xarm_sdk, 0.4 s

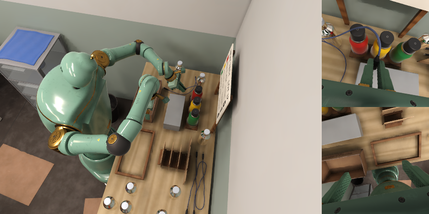R 411 30 373, 0 0 -100, 0 -100 0, 110. L 567 286 226, 64 -2 -77, -3 -100 1, 10. Base. Camera 547 -517 1355, -7 50 -87, 98 18 2
right.set_servo_cartesian([410.7, 30.4, 372.9, 180.0, 0.1, 0.0])
right.set_gripper_position(850)
left.set_servo_cartesian([567.1, 285.6, 226.3, 179.5, -39.6, -1.2])
left.set_gripper_position(80)
base.move(0.0, 0.0, 0.0)

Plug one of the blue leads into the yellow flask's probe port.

right.set_servo_cartesian([410.6, 30.3, 372.9, 180.0, 0.0, 0.0])
left.set_servo_cartesian([619.9, 261.0, 232.4, 179.6, -57.9, -1.5])
left.set_gripper_position(0)
base.move(-0.1, 0.0, 0.0)
